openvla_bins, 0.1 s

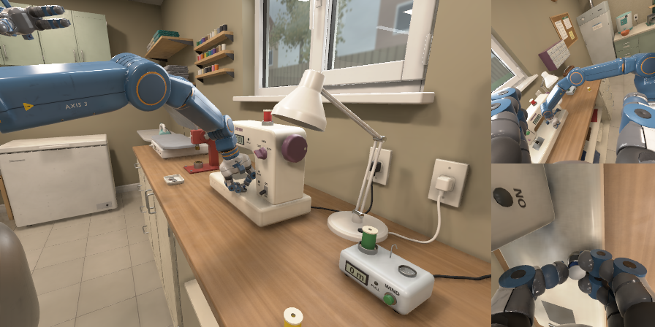R -10 73 851, 32 85 41, -90 41 -16, 9, tips 0 -16 107, 16 15 109, -16 17 109. L -549 -365 620, 84 28 -47, -54 56 -63, 115, tips 0 72 116, 15 -71 117, -15 -71 117. Camera 388, -1 -97 -26

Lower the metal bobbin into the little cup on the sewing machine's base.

128 129 128 128 128 128 14 128 128 128 128 128 128 128 128 128 128 128 128 128 128 128 255 128 128 128 128 128 128 128 128 128
